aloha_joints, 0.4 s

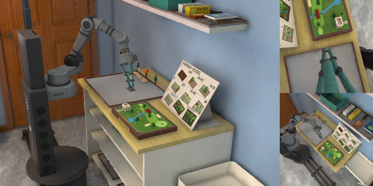R joints -30 74 19 101 -42 53 22, 442 -294 120, -2 -45 -89, -88 -41 22, 14. Torso joints 573. Base. Camera -504 -2200 975, 43 81 -39, 88 -47 0
[-0.520, 1.284, 0.336, 1.757, -0.732, 0.922, 0.385, 0.11, 0.573, 0.000, 0.000, 0.000]

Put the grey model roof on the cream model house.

[-0.328, 1.359, 0.324, 1.764, -0.606, 0.808, 0.108, 0.07, 0.573, 0.000, 0.000, 0.000]
